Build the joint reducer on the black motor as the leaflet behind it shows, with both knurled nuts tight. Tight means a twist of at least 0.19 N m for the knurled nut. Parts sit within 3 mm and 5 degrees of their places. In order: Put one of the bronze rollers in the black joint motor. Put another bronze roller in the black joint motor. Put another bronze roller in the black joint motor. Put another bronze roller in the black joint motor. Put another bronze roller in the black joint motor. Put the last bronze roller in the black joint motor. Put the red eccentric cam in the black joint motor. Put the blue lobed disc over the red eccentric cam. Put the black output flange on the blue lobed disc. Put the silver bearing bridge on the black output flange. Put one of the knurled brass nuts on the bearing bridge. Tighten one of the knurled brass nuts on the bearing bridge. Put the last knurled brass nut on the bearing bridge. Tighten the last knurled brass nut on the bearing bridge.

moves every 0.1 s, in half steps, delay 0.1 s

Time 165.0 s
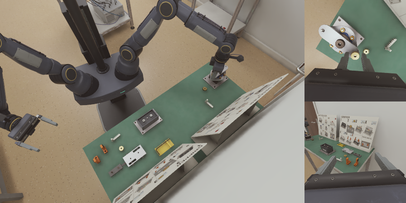C563 R384670290593520469470489405110e342604363 L580700391500600499470500405035e513616423

L498504501500492500500
L498504501500458500500
L498502501500418500500
L497500503500398500500
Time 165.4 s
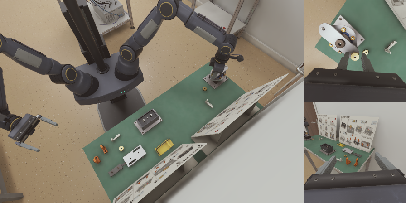C563 R384670290593520469470489405110e342604363 L580701390500600500482500402035e513616423

L497498503500392500500e494496479
L498498501500392500500
L500498500500390500500
L498498501500394500500
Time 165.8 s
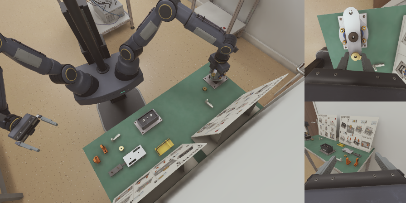C563 R384670290593520469470489405110e342604363 L580701390500600500554500416035e512615419

L498498501500394500500
L498498501500392500500
L498498501500392500500
L498498501500392500500
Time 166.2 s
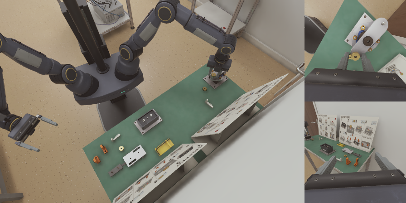C563 R384670290593520469470489405110e342604363 L580701390500600500597500477035e511615416

L498500501498392501500
L500500503500392500500
L500498503500394500500
L498498501500394500500
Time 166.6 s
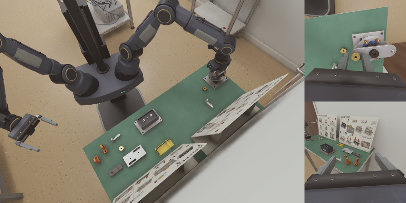C563 R384670290593520469470489405110e342604363 L580701391500600500586500552035e510615413

L498498501500392500500
L498498501500394500500
L498498501500394500500
L498498501500394500500
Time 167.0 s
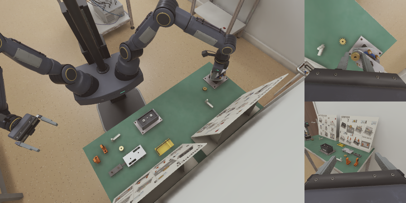C563 R384670290593520469470489405110e342604363 L580701391500600500526500597035e509615410

L498498501500402500500
L498498501499436498500
hold
L498498501500496500500
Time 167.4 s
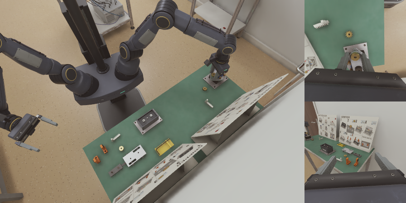C563 R384670290593520469470489405110e342604363 L580701390500600500462500592035e508615407

L498500501500500500465
hold
hold
hold
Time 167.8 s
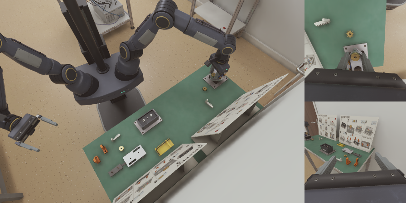C563 R384670290593520469470489405110e342604363 L580701390500600500460500592034e508615407

hold
hold
L498498501500508500500
L498498501500544500500
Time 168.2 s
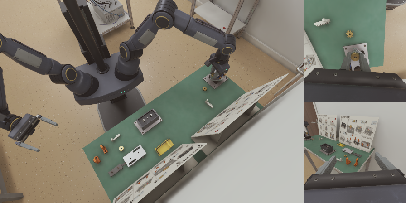C563 R384670290593520469470489405110e342604363 L580701390500600500460500592023e508615407

L498498501500582500500
L498498501500606500500
L498498501500608500500
L498498501500610500500
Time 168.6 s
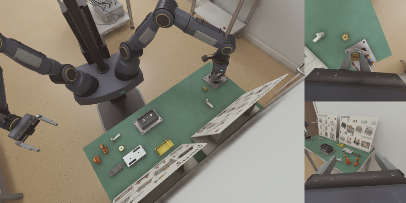C563 R384670290593520469471489405110e342604363 L580701391500600500507500600023e509615410

L498498501500610500500
L500498500500610500500
L500498500500612500500
L497498500500612500500
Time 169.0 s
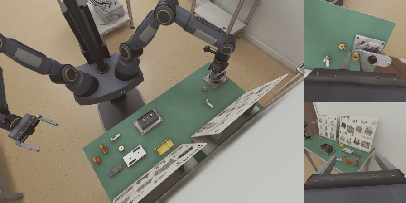C563 R384670290593520469471489405110e342604363 L580701391500600500575500566023e510615413

L497498500500606500500
L498498501500570500500
hold
L497498503500506500500
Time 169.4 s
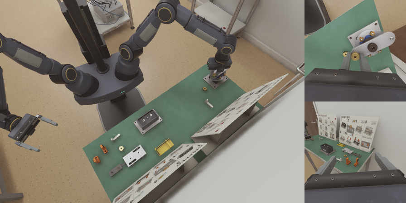C563 R384670290593520469471489405110e342604363 L580701390500600500600500505023e511615416

hold
L497498503500504500500
L497498503500516500500
L497498503500528500500
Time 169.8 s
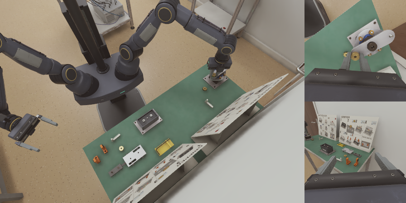C563 R384670290593520469470489405110e342604363 L580701390500600500600500502023e511615416

L498498501500536500500
L497498500500538500500
L497498500500538500500
L498498501500538500500
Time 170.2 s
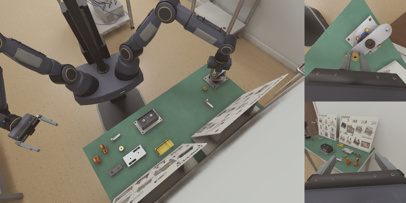C563 R384670290593520469470489405110e342604363 L580701391500600500598500481023e511615417

L498498501500526500500
hold
hold
hold
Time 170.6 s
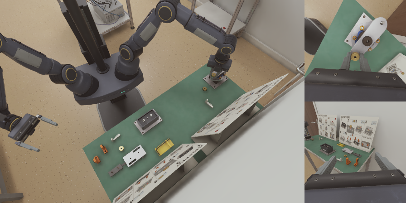C563 R384670290593520469470489405110e342604363 L580701391500600500594500465023e511615418

hold
hold
L498500501
hold
hold
L498500501498500501510
L498500501498500501507
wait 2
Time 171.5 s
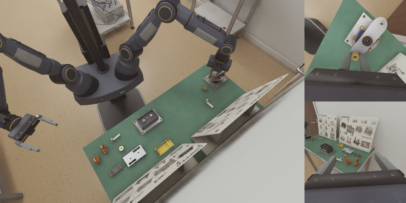C563 R384670290593520469470489405110e342604363 L580701391500600500593500464023e512615418

hold
hold
hold
hold
L496482501
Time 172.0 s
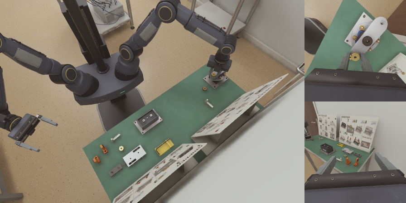C563 R384670290593520469470489405110e342604363 L580702390499600500593500464030e512616418

L493466498499500498507
L483466488497496497500
L474478477496490498500
L467488472489480499500
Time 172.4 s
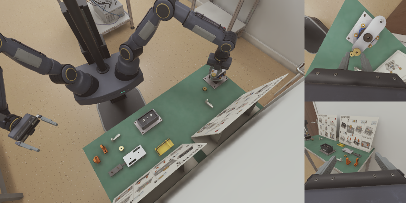C563 R384670290593520469470489405110e342604363 L577696389501600499594499466032e509614419

L468492470482472497500
L465496469479468496500
L462498466481468495500
L458500462481466495500
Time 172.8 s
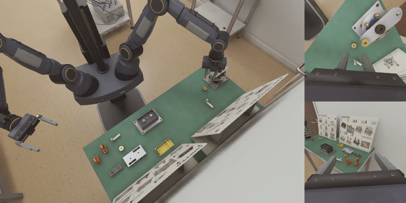C563 R384670290593520469470489405110e342604363 L571696382504599487599494486037e504610422

L456500461479466496500
L454500460478466495500
L454498460478466495500
L456498461481468495500
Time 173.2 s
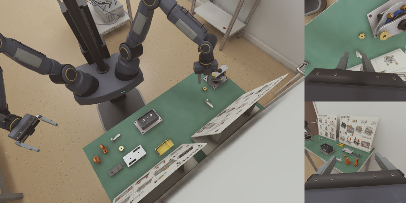C563 R384670290593520469470489405110e342604363 L562696374513596475599490512037e496606427

L457500460481468495500
L457500460478466495500
L457498463478466495500
L456498461479466496500
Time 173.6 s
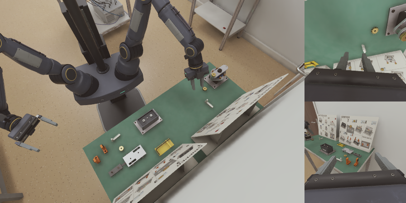C563 R384670290593520469470489405110e342604363 L553696365523591465593490536037e491604432

L457500463479466496500
L460500463481468495500
L459498466481468495500
L461498467482470497500
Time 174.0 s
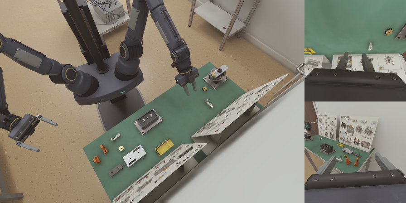C563 R384670290593520469470489405110e342604363 L544696357535585460581494558037e487603435

L465500469482470497500
L464500468481470502500
L457502466480472514500
L450502464482474522500
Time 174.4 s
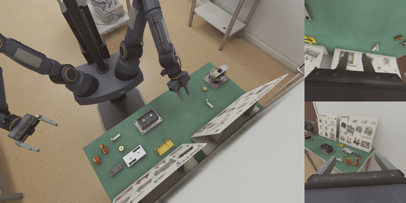C563 R384670290593520469470489405110e342604363 L536696350544579457568503574037e488603434

L448502462483476527500
L450502461483476527500
L451504462482474525500
L450502464482474525500
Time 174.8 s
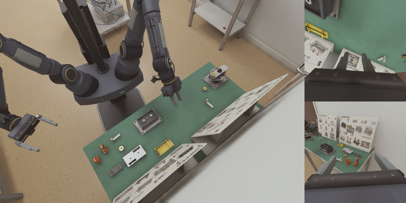C563 R384670290593520469470489405110e342604363 L526697342537581455551523583037e489603431

L450502464483476527500
L451502462483476527500
L451502462482476525500
L448502462482476525500
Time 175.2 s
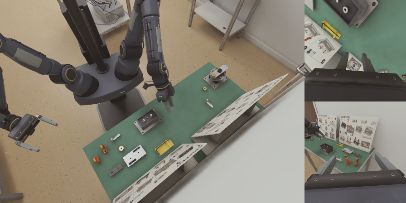C563 R384670290593520469470489405110e342604363 L515698334530582451529541586037e490603426

L450500464482476525500
L450500461480476526500
L450500461482476525500
L451502462486474524500
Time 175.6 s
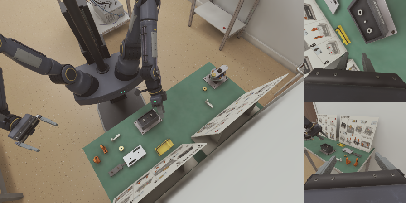C563 R384670290593520469470489405110e342604363 L505698326524580445505555583037e490603421

L454502465495472522500
L454504468504468520500
L455504470508466519500
L453504471510466518500
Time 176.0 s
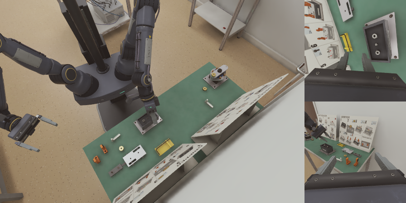C563 R384670290593520469470489405110e342604363 L495699318523583449479555580037e489604412

L453504471511468517500
L452504469513468516500
L455504470511466517500
L455504470511466517500
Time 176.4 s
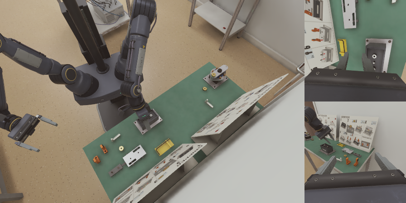C563 R383670290593520469470489405110e342604363 L486700312524589462454545577037e486605400

L452504469512466518500
L452504469512468518500
L453504471511468517500
L455504473511468517500
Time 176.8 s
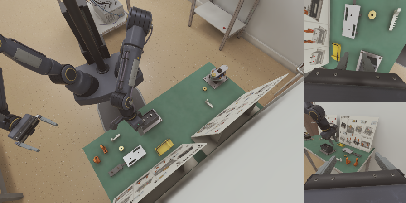C563 R383670290593520469470489405110e342604363 L476701305520595476431531566037e482609388

L457504473511466517500
L460506476511466517500
L461508477511466517500e469522453
L464510481511468517500e459520459
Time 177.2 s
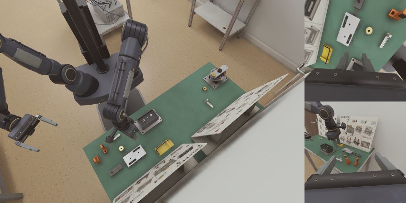C563 R383670290593520469470489405110e342604363 L467702300513598488415517549037e478614378

L465510479511468517500e454520460
L466510481511470517500e458524462
L468512480509474514500e459524466
L467522478505482509500e452526467
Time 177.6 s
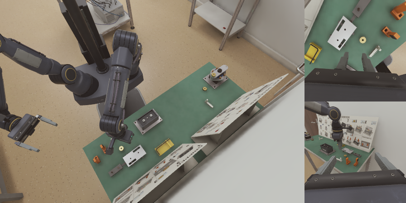C563 R383670290593520469470489405110e342604363 L459705295503600498405503530037e469618370

L463532473e444528466
L467538475e448528468
L479540484500500500500e457526476
L489530493e473518486
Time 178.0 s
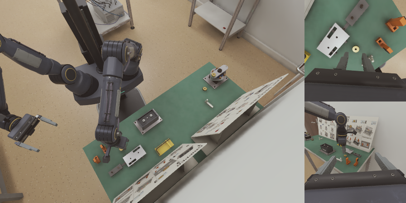C563 R383670290593520469470489405110e342604363 L452712289500600500403500524037e459624363

Le488508494
hold
L503498503
hold
hold
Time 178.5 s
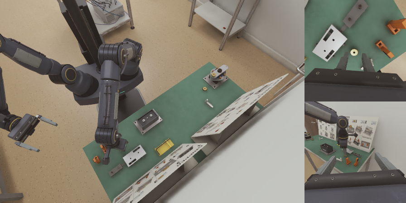C563 R383670290593520469470489405110e342604363 L451715289500600500403500524037e455626361

hold
L503498503
hold
L503498503
L503498503
hold
L503502503
L504516502e491508495
L504532502e482514491
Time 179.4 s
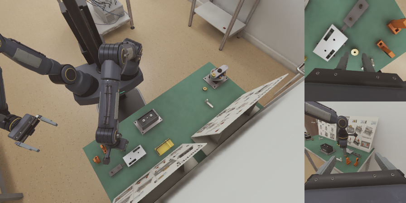C563 R383670290593520469470489405110e342604363 L452715289500600500403500524037e456626361

L503538503e483516488
L501532502e486514489
L501518502e489508493
hold
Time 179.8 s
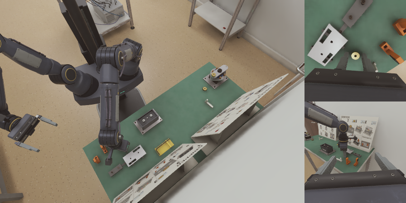C563 R383670290593520469470489405110e342604363 L452722289500600500403500524037e453628359

hold
L500498503500500500463
hold
hold
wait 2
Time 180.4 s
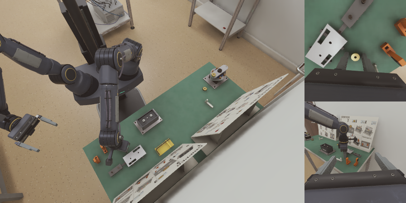C563 R383670290593520469470489405110e342604363 L452723289500600500403500524037e452629359

hold
hold
hold
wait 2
L503478503
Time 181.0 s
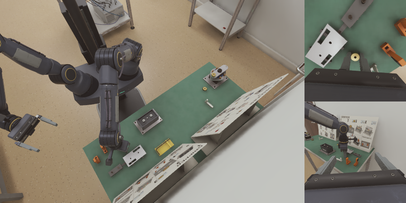C563 R383670290593520469470489405110e342604363 L452723289500600500403500524023e452629359

L504458505
L513438513
L526434523
L543438534493498498500
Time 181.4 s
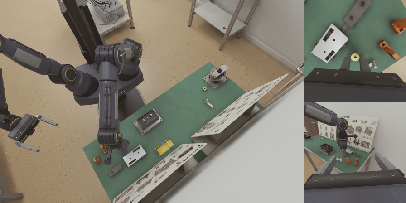C563 R383670290593520469470489405110e342604363 L453715290500600500403500524023e453625362

L553454540486496496500
L562464545478494492500e508442571
L570472549471494487500e486446578
L579476557467492485500e481448585
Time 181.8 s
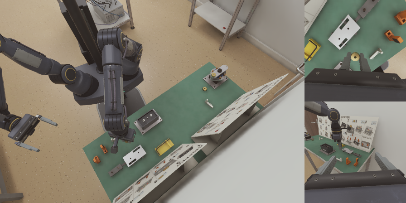C563 R383670290593520469471489405110e342604363 L463705297503600491402505521023e456614373

L586480562467492485500e486456581
L589484562470492488500e501464574
L590488563471492487500e507470569
L589488565471492487500e519474567
